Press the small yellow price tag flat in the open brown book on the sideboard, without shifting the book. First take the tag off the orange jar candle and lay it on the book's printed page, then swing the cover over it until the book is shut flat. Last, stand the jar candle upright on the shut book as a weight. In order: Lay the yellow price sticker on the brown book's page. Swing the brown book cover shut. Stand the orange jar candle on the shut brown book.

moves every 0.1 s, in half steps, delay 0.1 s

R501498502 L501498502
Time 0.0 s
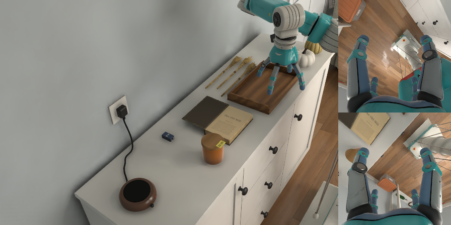C539 R576657480500600499578499437126t500427623i572500623m500572623r428500623e567617552 L621642420501600500422501563126t500573623i573500623m500427623r427500623e689602401

Ri502500499r498500499
Ri509500496r491500496
Ri512500494r488500494
Ri520500488r480500488
hold
Ri513500491r487500491
hold
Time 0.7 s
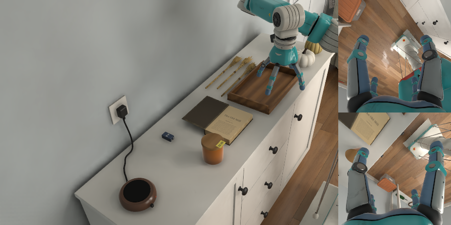C539 R576657480500600499578499437126t500427623i590500614m500572623r410500614e567617552 L621642420501600500422501563126t500573623i573500623m500427623r427500623e689602401

hold
R500498500t500501500m500499500
R493504499500506500500t500509500m500491500
R485514497499514503500t500512500m500488500
R474522493499524503500t500511500m500489500
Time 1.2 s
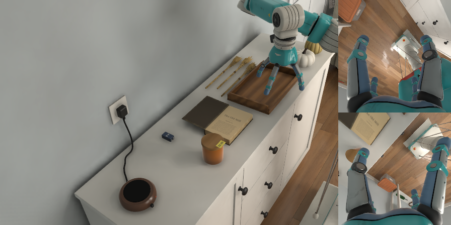C539 R576657480500600500577500436126t500429623i595500610m500570624r405500610e567617551 L621642420501600500422501563126t500573623i573500623m500427623r427500623e689602401

R468528490500530504500t500509499m500490499
R463532490500534504500t500507500m500490500
R463532490498536505500t500505500m500489500
R464532491498536505500t500505500m500488500
R464532491498534505500t500506500m500489499
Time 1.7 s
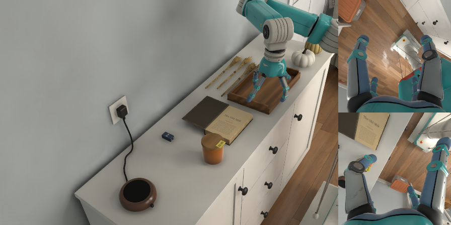C539 R566667477496600500553502415093t500445623i595500610m500551623r405500610e565620550 L621642420501600500422501563126t500573623i573500623m500427623r427500623e689602401

R463532490500534504500t500507500m500489495
R465530489500536504500t500508500m500488491
R466530491498536505500t500508499m500487489
R464530491498536505500t500508498m500488492
R466530491500534504500t500508495m500496496
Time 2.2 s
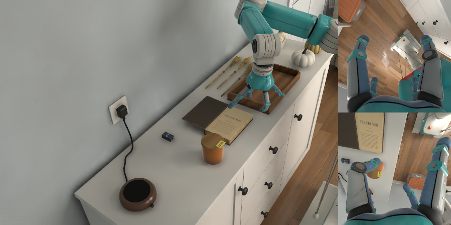C539 R555676474492600501522503403064t500456623i595500610m500533614r405500610e563623546 L621642420501600500422501563126t500573623i573500623m500427623r427500623e689602401

R466530491500534504500t500510492m500496498
R465530489498536505500t500511490m500497499e494504485
R465530489498536505500t500511493
R463530490498534505500t500507498m500496499
R464532491500534504500i499500500m500488495r501500500
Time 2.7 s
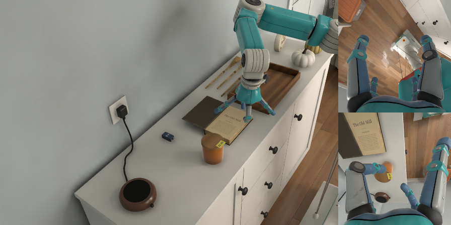C539 R545685471489599504489503401042t500471612i595500610m500527611r405500610e561625541 L621642420501600500422501563126t500573623i573500623m500427623r427500623e689602401

R464532491500536504500t500496501i502500498m500499500r498500498
R465532489498536505500t500499498i502500498r498500498
R463530490498534505500t500504497m500502501
R463532490500534504500t500504498m500503501
R463532490500534504500i503500497r497500497
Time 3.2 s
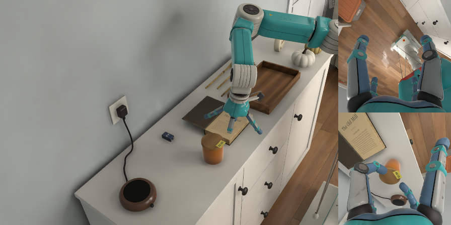C539 R535695469487599508457502410037t500474611i594500611m500524610r406500611e559630533 L621642420501600500422501563126t500573623i573500623m500427623r427500623e689602401

R466530491500530504500m500502501
R474520493499522503500
R485512497499516503500
R493504499
hold
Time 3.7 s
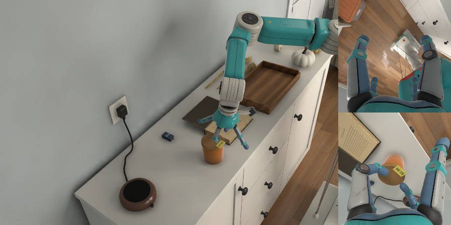C539 R528702467486598511438500422038t500475611i594500611m500525611r406500611e558633528 L621642420501600500422501563126t500573623i573500623m500427623r427500623e689602401

hold
hold
hold
hold
R503494501
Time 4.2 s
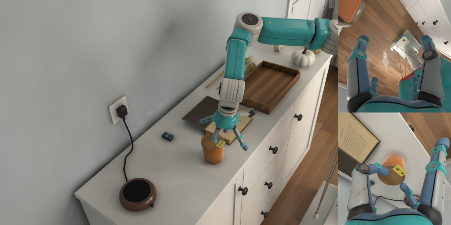C539 R527702467486598511438500422038t500475611i594500611m500525611r406500611e558633528 L621642420501600500422501563126t500573623i573500623m500427623r427500623e689602401

hold
hold
hold
R495512498499502498500
R490524494
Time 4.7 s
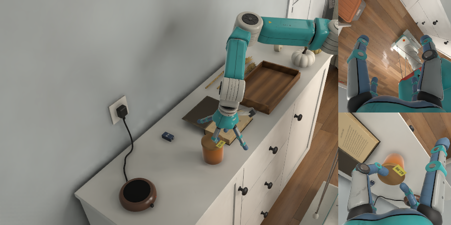C539 R527701467486598511438500422038t500475611i594500611m500525611r406500611e558634528 L621642420501600500422501563126t500573623i573500623m500427623r427500623e689602401

R492528493500502500500
R495524496
R497518499e500502491 L503496501
R498512501
hold
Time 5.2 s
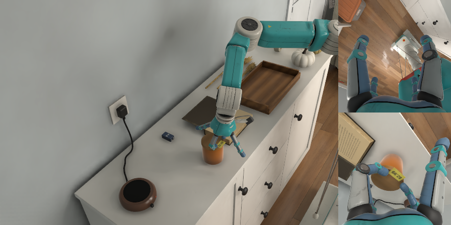C539 R525709465487598511437500423038t500475611i594500611m500525611r406500611e557636525 L621642420501600500422501563126t500573623i573500623m500427623r427500623e689602401

hold
Rt500504500m500496500
Rt500505500
Rm500496500
Rt500504500m500496500
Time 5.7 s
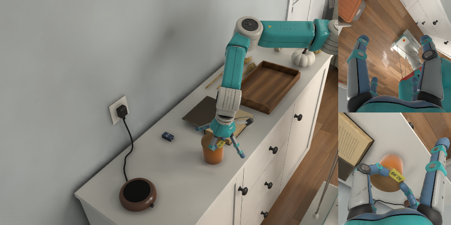C539 R525709465487598511437500423031t500478611i594500611m500522611r406500611e557636525 L621642420501600500422501563126t500573623i573500623m500427623r427500623e689602401

Rt500498500m500496500
Rm500498501
Rt500501499i502500498m500497499r498500498
Rt500503498i499500501m500496497r501500501
Ri497500502r503500502
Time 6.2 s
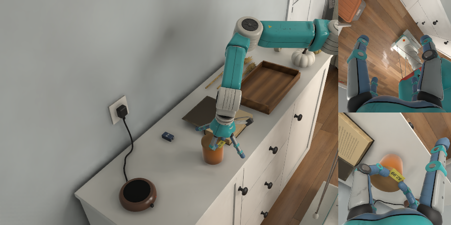C539 R525709465487599511437500423029t500478611i593500611m500520611r407500611e557636525 L621642420501600500422501563126t500573623i573500623m500427623r427500623e689602401

Rt500504498i496500503m500495497r504500503
Rt500504499i496500503r504500503
Ri494500504r506500504
hold
Rm500495498
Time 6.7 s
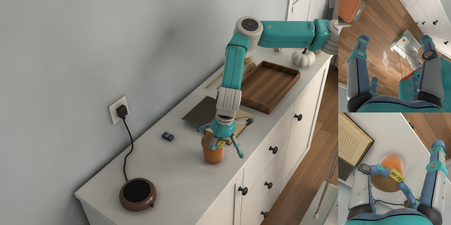C539 R525709465487598511437500423029t500478611i587500616m500521611r413500616e557636525 L621642420501600500422501563126t500573623i573500623m500427623r427500623e689602401

R501490502i496500502r504500502
R502480504t500503499
R506470512t500502499i498500501m500497499r502500501
R512468528i501500499r499500499
R520482557i503500498m500496499r497500498
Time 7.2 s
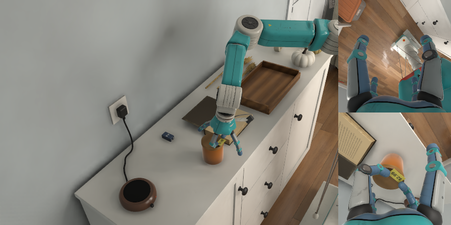C539 R526705467487598511437500423029t500479611i582500618m500521611r418500618e558633529 L621642420501600500422501563126t500573623i573500623m500427623r427500623e689602401

R530498581m500496498
R534510593500502500500
R536518596
R535530590
R533540586500500500500
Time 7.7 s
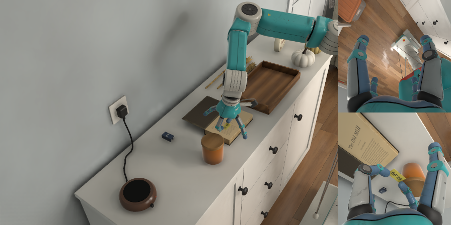C539 R534707489486598511436500423029t500478611i585500617m500520611r415500617e562631551 L621642420501600500422501563126t500573623i573500623m500427623r427500623e689602401

R531546583
R529548575
R520548553
R512544532
R506532515
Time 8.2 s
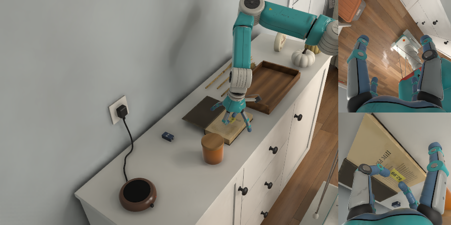C539 R541720508486598511436500423029t500478611i585500617m500520611r415500617e567631562 L621642420501600500422501563126t500573623i573500623m500427623r427500623e689602401

R503522505
hold
hold
hold
R500504500
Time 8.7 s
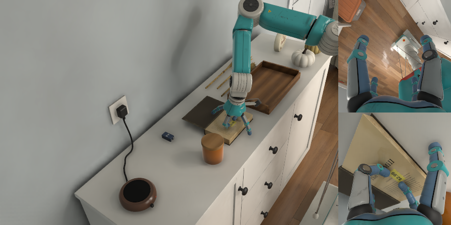C539 R542724509486598511436500423029t500478611i585500617m500520611r415500617e566632562 L621642420501600500422501563126t500573623i573500623m500427623r427500623e689602401

R500510500
hold
hold
Rt500502500i501500500m500497500r499500500
Rt500501500m500499500
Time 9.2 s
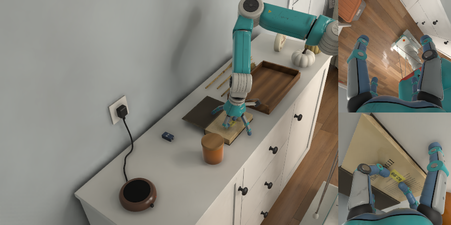C539 R542725509486598511436500423029t500478610i585500617m500521610r415500617e566632561 L621642420501600500422501563126t500573623i573500623m500427623r427500623e689602401

Rt500499500i499500500m500501500r501500500
Rt500498500i499500500m500502500r501500500
Rt500496501i499500500m500504501r501500500
hold
Rt500496502m500505502
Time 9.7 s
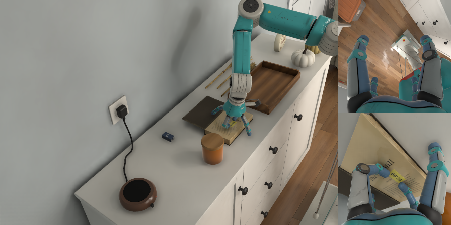C539 R541725509486598511436500423030t500477608i585500617m500521608r415500617e566632561 L621642420501600500422501563126t500573623i573500623m500427623r427500623e689602401

R503504501t500496502m500506502
Rt500495503m500506503
Rt500495503m500506503
R501500502t500492504i502500499m500510504r498500499
R500484504498500501500t500486508i506500496m500519509r494500496
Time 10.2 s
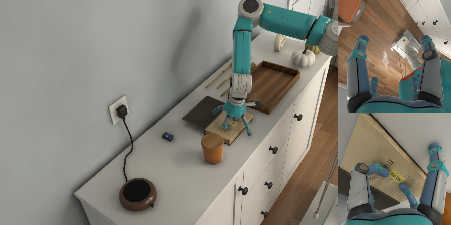C539 R542725509486598511436500423034t500476609i585500617m500523608r415500617e566632561 L621642420501600500422501563126t500573623i573500623m500427623r427500623e689602401

R498466510496498502500t500481509i507500495m500521509r493500495
R491462527488490504500t500490505i507500495m500513506r493500495
R484470547480482506500t500500501i506500496m500500501r494500496
R481484559474478507500t500506499i504500497m500495499r496500497
R479490560471476506500t500505498i503500498r497500498
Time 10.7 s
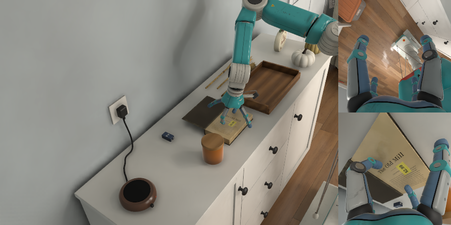C539 R539718516483598499444490418066t500462617i594500610m500540617r406500610e576626573 L621642420501600500422501563126t500573623i573500623m500427623r427500623e689602401

R477492559471476506500t500501499i501500499m500497499r499500499e552482549
R477492559471476506500i503500497r497500497
R478494558471476506500i502500498r498500498
R476494562472476507500i502500498m500499500r498500498
R475492560472476507500e533520533
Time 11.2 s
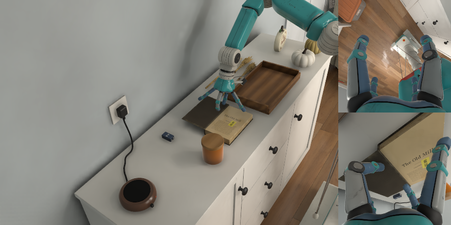C539 R533717532481593470464465414059t500464616i595500610m500536616r405500610e589622585 L621642420501600500422501563126t500573623i573500623m500427623r427500623e689602401

R477492557474476507500e532536535
R480492553474478507500
R479494551475478508500
R484496540480482506500
R490496528486488503500
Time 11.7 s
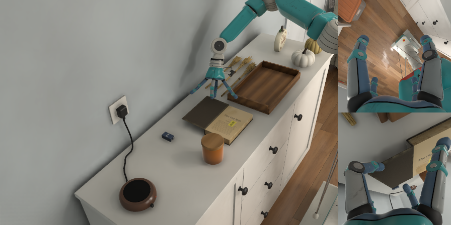C539 R527716545483584448482445418059t500464616i595500610m500536616r406500610e594631591 L621642420501600500422501563126t500573623i573500623m500427623r427500623e689602401

R496496513492494502500
hold
hold
hold
hold
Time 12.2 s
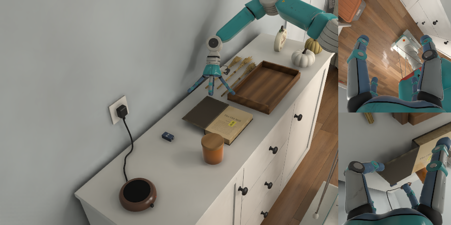C539 R526715549485580441488440421059t500464616i595500610m500536616r406500610e595635592 L621642420501600500422501563126t500573623i573500623m500427623r427500623e689602401

hold
R501500502
hold
R500498500
hold
